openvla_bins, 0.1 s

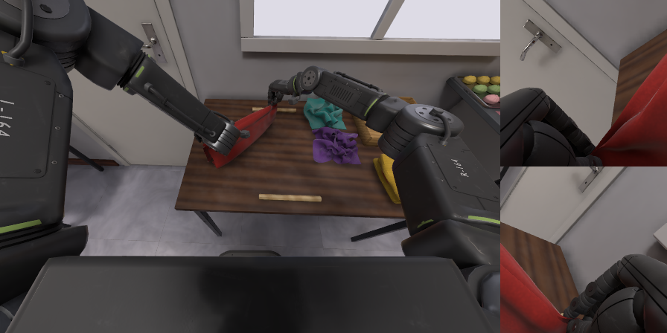R 85 -258 670, -20 36 91, -72 -69 11, 0, tips 13 33 104, 21 41 105, 3 40 105, -11 38 102, -23 40 92. L -139 -96 578, -22 34 91, 48 85 -21, 0, tips 13 -30 104, 14 -42 105, 5 -41 105, -10 -38 102, -23 -40 92. Base. Head 0 58. Camera 1337, 0 -53 -85

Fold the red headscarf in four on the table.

132 132 127 127 130 127 0 128 128 128 128 128 128 128 128 128 128 128 128 128 128 128 131 131 129 126 129 127 0 128 128 128 128 128 128 128 128 128 128 128 128 128 128 128 128 128 128 128 128
